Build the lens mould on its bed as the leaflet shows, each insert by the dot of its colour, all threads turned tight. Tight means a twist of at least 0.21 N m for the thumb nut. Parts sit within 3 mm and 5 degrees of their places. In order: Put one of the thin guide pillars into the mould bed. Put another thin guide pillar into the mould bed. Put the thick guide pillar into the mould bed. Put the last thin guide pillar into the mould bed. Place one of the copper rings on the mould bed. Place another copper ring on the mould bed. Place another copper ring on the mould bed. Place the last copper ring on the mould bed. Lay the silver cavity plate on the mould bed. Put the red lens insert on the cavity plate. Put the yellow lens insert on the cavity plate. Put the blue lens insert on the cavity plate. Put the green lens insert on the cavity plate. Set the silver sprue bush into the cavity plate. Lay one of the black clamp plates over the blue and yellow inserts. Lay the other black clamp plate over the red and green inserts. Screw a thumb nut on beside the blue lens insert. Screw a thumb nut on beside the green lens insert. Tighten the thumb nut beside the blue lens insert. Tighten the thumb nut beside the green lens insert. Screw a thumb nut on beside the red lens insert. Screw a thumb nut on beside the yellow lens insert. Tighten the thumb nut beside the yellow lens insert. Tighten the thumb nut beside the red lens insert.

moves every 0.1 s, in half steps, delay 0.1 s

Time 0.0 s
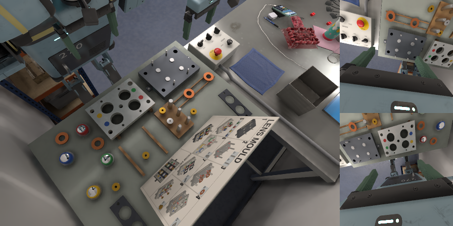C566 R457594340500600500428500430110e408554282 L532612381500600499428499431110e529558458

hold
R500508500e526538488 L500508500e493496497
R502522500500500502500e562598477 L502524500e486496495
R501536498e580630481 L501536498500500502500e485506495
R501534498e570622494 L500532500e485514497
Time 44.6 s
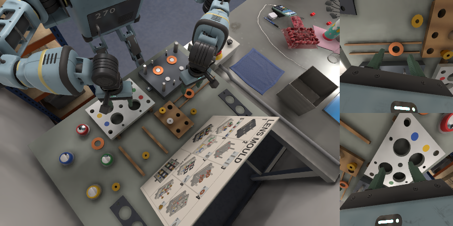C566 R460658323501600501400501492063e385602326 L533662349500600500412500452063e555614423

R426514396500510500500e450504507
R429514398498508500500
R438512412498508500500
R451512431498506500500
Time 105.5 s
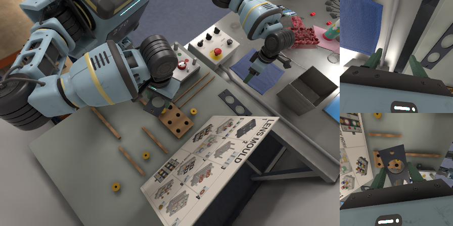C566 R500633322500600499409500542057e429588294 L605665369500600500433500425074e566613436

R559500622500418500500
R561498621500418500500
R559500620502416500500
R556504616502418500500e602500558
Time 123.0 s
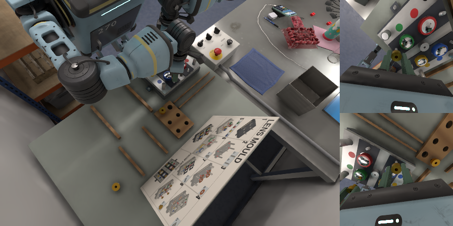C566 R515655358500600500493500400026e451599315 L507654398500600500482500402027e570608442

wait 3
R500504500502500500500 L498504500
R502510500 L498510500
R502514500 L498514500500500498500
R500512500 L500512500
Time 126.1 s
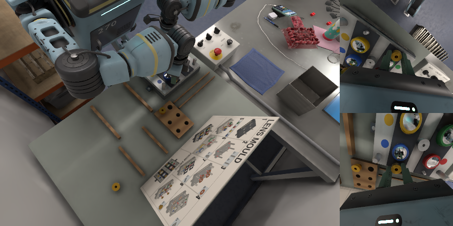C566 R515659358499600500538500592026e451594317 L507658398501600499548500588027e570616442

R502502500502610500500 L498500499500610502500
R502500500502610500500 L498500499500610500500e500498498
R502500500500610500500 L498500499500610500500
R502500500500612500500e502480508 L498500499500610500500
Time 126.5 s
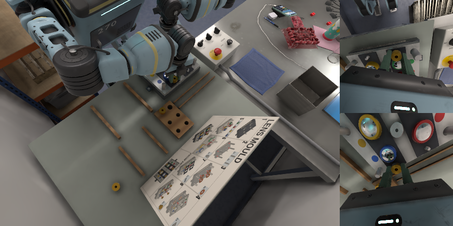C566 R515659358499600500594501534025e451591317 L507658398501600500597500523027e569616442

R502500500501604498500 L498500499500604500500
R502500500501564498500 L498498499500566500500
R502500500500522500500 L498498499500524500500
hold
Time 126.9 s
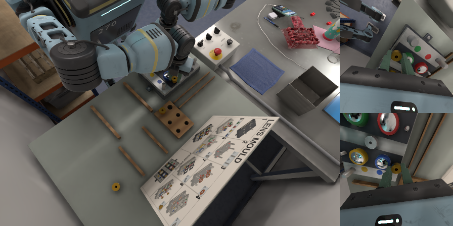C566 R515659358499600500594501466025e451588318 L507658398501600500590499456027e569617442

hold
R502500500500452498510 L500498498500452500510
R500500500500406500509 L500498498500406500507e502490501
R500500498500390500500 L500498500500390500500
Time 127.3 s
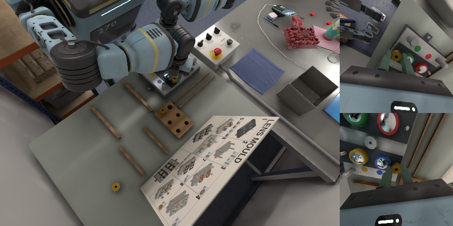C566 R515659358500600500597500477032e451588318 L507658398500600500594499467035e569617442

R500498500500390500500 L500498500500390500500
R498500500500390500500 L500500500500388500500
R500500500500388500500 L500500500498388500500
R500500498498390500500e500508498 L500500500498390500500e501494504
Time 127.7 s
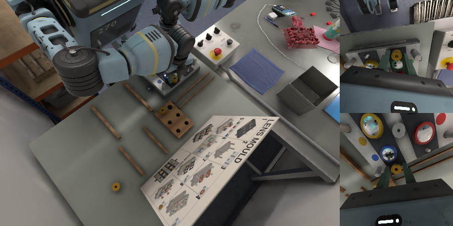C566 R515659358500600500582500557034e451592317 L507658398500600500588500547034e569616442

R502500500500390500500 L500500500500390500500
R500500502500390500500 L500500500500390500500
R500502500500390500500 L500502500500390500500
R500500500500388500500 L500500500500388500500e500492498
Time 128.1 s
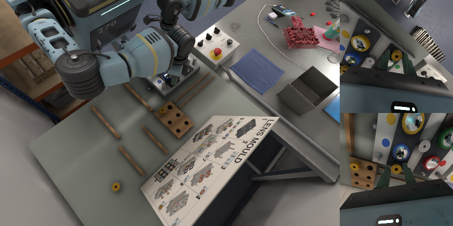C566 R515659358500600500514500599034e451595316 L507658398500600499524501597034e570615442

R500500500500390500500e497506497 L500500500500390500500
R500500500500390500500 L500500500500390500500
R500500500500390500500 L500500500500390500500
R500500500500390500500 L500500500500390500500
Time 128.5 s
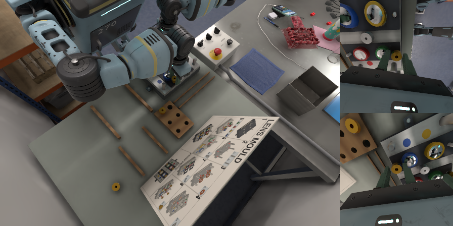C566 R515659358500600500435500576034e451597316 L507658398501600499444501583034e570614442

R500500500500388498500 L500500500498388500500e500492502
R500500500500388500500 L500500500498388500500
R500500500498390500500e500502500 L500500500500390500500
R500500500498390500500 L500500500500390500500
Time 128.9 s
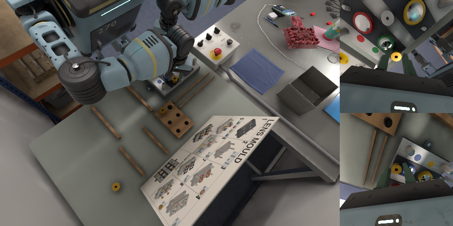C566 R515659358500600501400500503034e451600315 L507658398501600499401501514034e570613442

R500500500500390500500 L500500500500390500500
R500502500500390500500 L500500500500390500500
R500500500500388500500 L500500500498388500500e503492503
R500500500500388500500 L500500500498390500500
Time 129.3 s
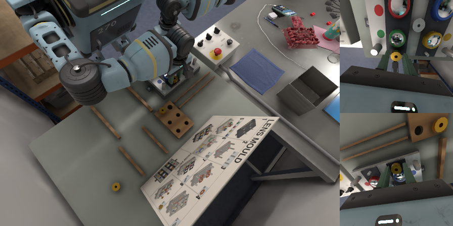C566 R515659358501600501430501429034e451601315 L507658398501600500423501437034e570613442

R500500500500396500500e500498500 L500500502500396500500
R500500500498436500500 L500500500500434500500
R500500500498486500483 L500500500500484500483
R500500500500544500500 L500500500500544500500
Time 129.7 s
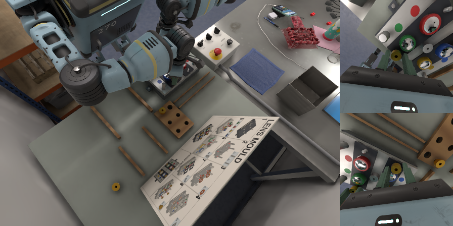C566 R515659358500600501492501400034e451602315 L507658398501600500481500402034e570611442

R500500500502588500500 L500500500500588500500
R500500500502606500500 L500500498500606500500
R500500500500610500500 L500500498500610500500e500500500
R500500500500612500500 L500500498500612500500
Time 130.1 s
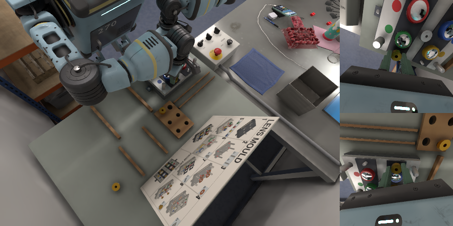C566 R515659358500600501443501418026e451601315 L507658398501600500434500425026e570612442

R500500500502610500500 L500500498500612500500
R500500500502610500500e498488500 L500500498500610500500
R500500500500610500500 L500500498500610500500
R500500500500610500500 L500500498500612500500
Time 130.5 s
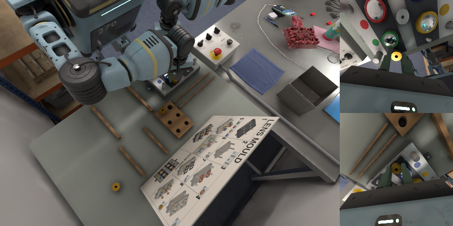C566 R515659358500600500401500488026e451600315 L507658398501600499400501499026e570613442

R500500500500612498500 L500500498500610500500
R500500500500612498500 L500500498500610500500e500498500
R500500500502610500500 L500500498500610500500
R500500500502610500500e498488500 L500500498500612500500
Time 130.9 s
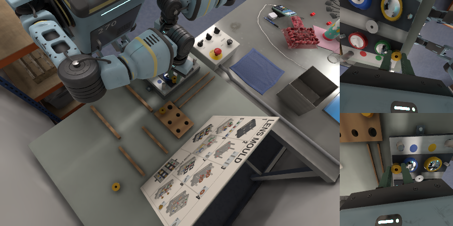C566 R515659358500600500424500565026e451598316 L507658398500600499432501573026e570614443

R500500500500610500500 L500500498500610500500
R500500498500612500500 L500500498500612500500
R500500498500610500500 L500500498500610500500e498498500
R500500500500610500500 L500500498500610500500
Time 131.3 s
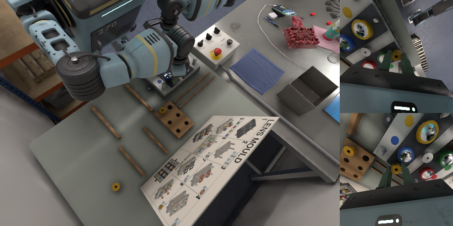C566 R515659358500600500498500600026e451596316 L507658398500600499509501600026e570615442

R500500500500612500500 L500500498500610500500
R500500500500610500500 L500500498500610500500
R500500500500610500500 L500500498500612500500
R500500500500610500500e499482504 L500500498500610498500
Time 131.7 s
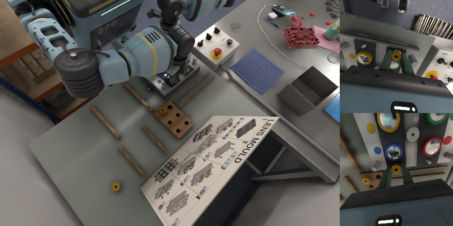C566 R515659358500600500572500569026e451593317 L507658398500600500580500561026e570616442

R500500500500612500500 L500500498500610500500
R500500500502612500500 L500500500500612500500e500498500
R500500500502602500500 L500500500500604500500
R500500498500564500500 L500500500500566500500
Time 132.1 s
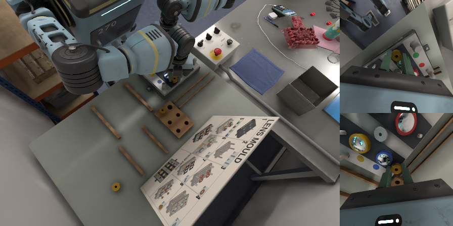C566 R515659358499600500600501493026e451590318 L507658398500600500598500482026e569617442

R500500498500522500500
R500500500500504500500
hold
R500500500500492500510 L500500500500492500510
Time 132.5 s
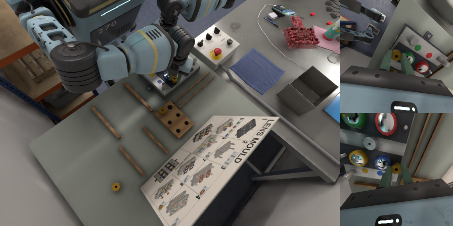C566 R515659358500600501594501465026e451589318 L507658398500600500589500455025e569617442

R500498500500454500508 L500498500500454500509
R500498500498412500500 L500498500500412500500
R500500500498392500500 L500498500500394500500
R500500500500390500500e500510498 L500500500500392500500e500492502
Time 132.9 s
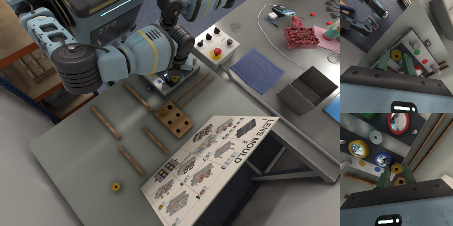C566 R515659358500600500600500498034e451590318 L507658398500600500599500487034e569617442

R502500500500390500500 L500500500500388500500
R500500500500390500500 L500500500500388500500
R500502500500390500500 L500502500500390500500
R500500498500390500500 L500500500500390500500e500492500
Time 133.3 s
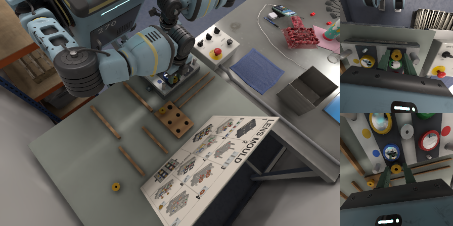C566 R515659358500600500569500573034e451593317 L507658398500600500576500565034e570616442

R500500500500390500500 L500500500500390500500
R500498500500390500500 L500500500500390498500
R500500500498390500500e500506498 L500500500500390498500
R500502500500390500500 L500500500500390500500e502494501
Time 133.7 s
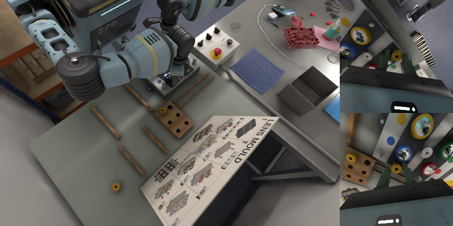C566 R515659358500600500493500600034e451596316 L507658398500600499504501600034e570615442

R500500502500388500500 L500500500500388500500
R502498500500388498500 L500498500498388500500
R500502500500390500500 L500500500498390500500
R500500500500390500500 L500500500500390500500e502492501
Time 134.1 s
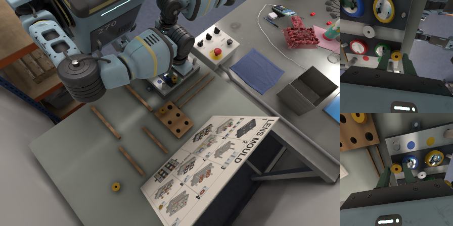C566 R515659358501600500421500561034e451598315 L507658398501600499428501570034e570614442

R500500500500390500500 L500500500500390500500
R500500500498388500500 L500500500500388500500
R500500500498390500500e500502500 L500500500500390500500
R500500500500390500500 L500500500498390500500
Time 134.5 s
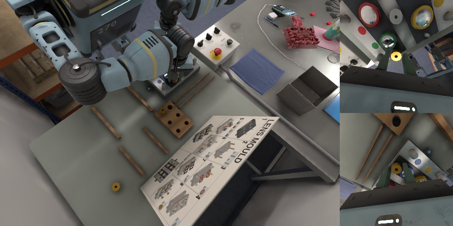C566 R515659358500600500402500482034e451601315 L507658398501600499400501493034e570613442

R500500500500388500500 L500500500498388500500
R500502500500390500500 L500500500500390502500e500494502
R500500500500390500500 L500500500500390500500
R500500500498398500500 L500500500500398500500
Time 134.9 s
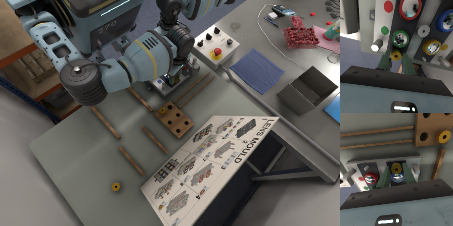C566 R515659358500600501447501415034e451602315 L507658398501600500438500422034e570612442

R500500500498436500500 L500500500500436500500
R500500500500484500483 L500500500500484500483
R500500500500542500500e498488500 L500500500500542500500
R500500500500588500500 L500500500500588500500
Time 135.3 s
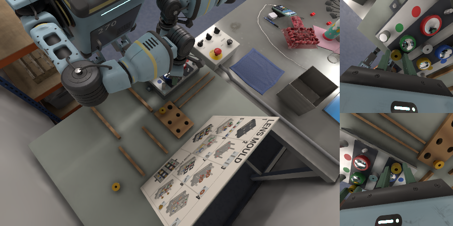C566 R515659358500600500491501400032e451603315 L507658398501600500480500402034e570611442

R500500500500608500500 L501500498500608500500
R500500500500610500500 L501500498500610500500
R500500500500610500500 L500500498500610500500e502500500
R500500500502612500500e498492499 L500500498500612500500
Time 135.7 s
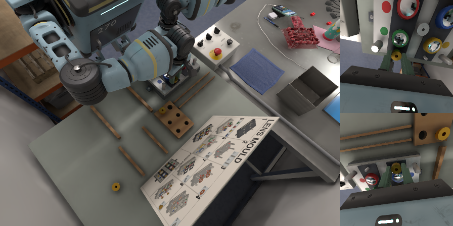C566 R515659358500600500427500432027e451601315 L507658399501600500420500440027e570612442

R500500500502610500500 L500500498500610500500
R500500500500610500500 L500500498500610500500
R500500500500610500500 L500500498500610500500
R500500500500612498500 L500500498500612500500
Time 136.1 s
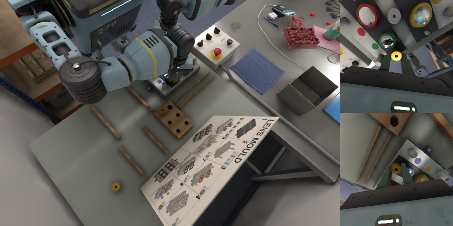C566 R515659358500600500400500508027e451600315 L507658399501600500402501519027e570613442

R500500500500610498500e499486502 L500500498500612500500e500500500
R500500500502610500500 L500500498500610500500
R500500500502610500500 L500500498500610500500
R500500500500610500500 L500500498500610500500
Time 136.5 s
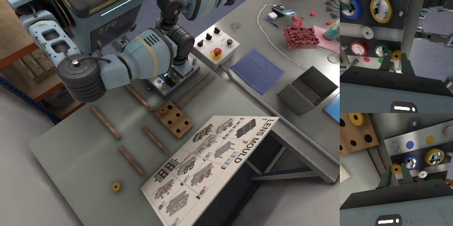C566 R515659358500600500439500579027e451598316 L507658399501600499449501586027e570614442

R500500500500612500500e501484504 L500500498500610500500e500500500
R500500500500612500500 L500500498500610500500
R500500500500610500500 L498500499500610500500
R502500500500610500500 L500500498502612500500
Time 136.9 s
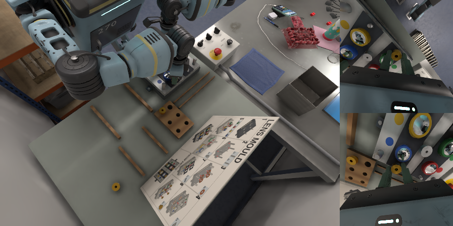C566 R515659358500600500518500598027e451595316 L507658398500600499529501596027e570615442

R500500498500610500500 L500500498502612500500
R500500498500612498500 L500500498500612500500e500500500
R500500498500612500500 L500500500500612500500
R500500500502610500500e499480504 L500500500500610500500
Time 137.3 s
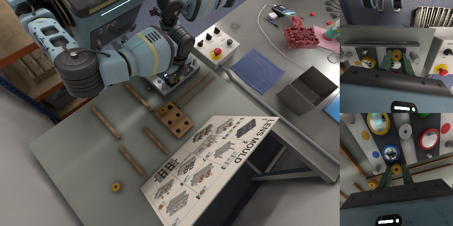C566 R515659358499600500585501553027e451593317 L507658398500600500590500543027e570616442

R500500500500610500500 L500500500500610500500
R500500498500604500500 L500500500502604500500
R500500498500566500500 L500500500502566500500
R500500498500524500500
